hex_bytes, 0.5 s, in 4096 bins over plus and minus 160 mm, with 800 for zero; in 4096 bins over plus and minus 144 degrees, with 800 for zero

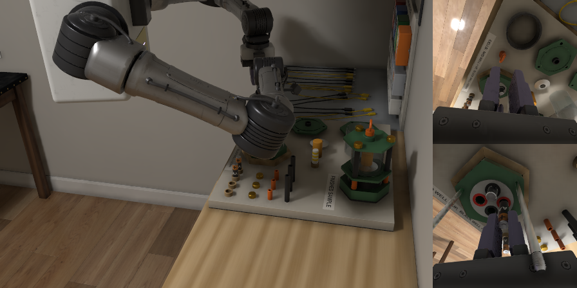R 109 616 1178, 0 100 0, 74 0 -68, 13. L 94 534 1359, 0 100 0, 100 0 6, 17. Base. Camera 728, -3 48 88, 100 6 0

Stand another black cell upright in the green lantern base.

8047F884E800800800FFF800800800800800800D2A800800800
